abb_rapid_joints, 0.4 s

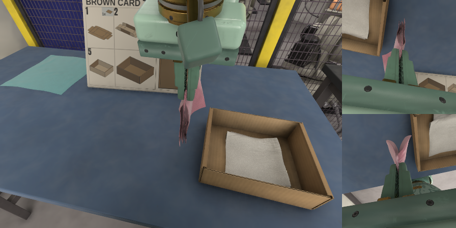R joints 144 -8 -112 48 -85 125 9, 571 35 213, -16 0 -99, -2 -100 0, 3. L joints 150 21 -95 107 -96 105 -131, 474 38 213, 18 -1 -98, 3 100 0, 3. Torso joints 123. Base. Head 12 44. Camera 255 17 374, 70 15 -70, 21 -98 0
T_ROB_R: MoveAbsJ [144.3,-7.8,-111.9,48.2,-85.0,124.7,9.5], vmax, fine, tool0;
T_ROB_R: g_MoveTo 2.8;
T_ROB_L: MoveAbsJ [150.1,20.7,-95.2,106.6,-95.9,105.3,-130.7], vmax, fine, tool0;
T_ROB_L: g_MoveTo 3.5;
Set_torso [122.9];
Set_base [0.0,0.0,0.0];
Set_head [12.1,44.1];

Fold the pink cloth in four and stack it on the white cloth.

T_ROB_R: MoveAbsJ [144.2,-8.1,-112.0,47.9,-85.1,124.8,9.4], vmax, fine, tool0;
T_ROB_R: g_MoveTo 5.6;
T_ROB_L: MoveAbsJ [150.0,20.9,-95.1,106.8,-95.8,105.3,-130.7], vmax, fine, tool0;
T_ROB_L: g_MoveTo 0.0;
Set_base [0.0,-68.3,-0.2];
